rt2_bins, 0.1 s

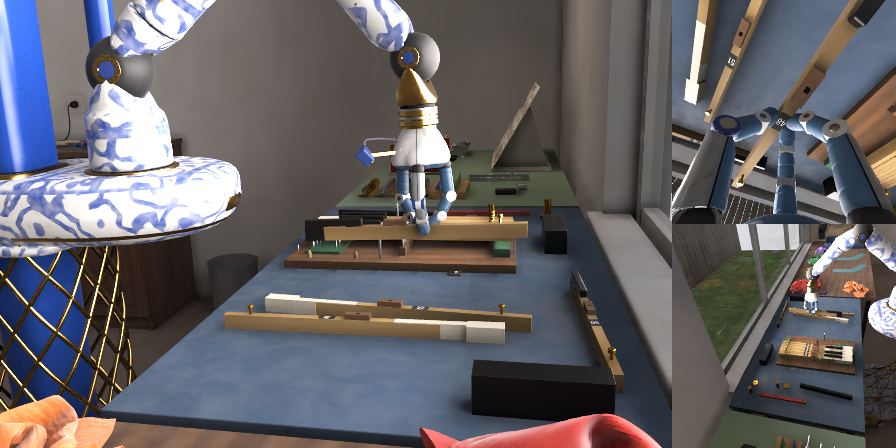R 569 -32 887, 5 -4 -100, 3 100 -4, 7, tips 0 -15 147, 5 8 144, -6 8 144. Base. Camera 684 -1070 1137, -23 94 -23, 97 23 -5

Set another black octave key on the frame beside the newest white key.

0 126 149 128 128 127 129 255 128 128 128 128 128 128 128 128 128 128 128 128
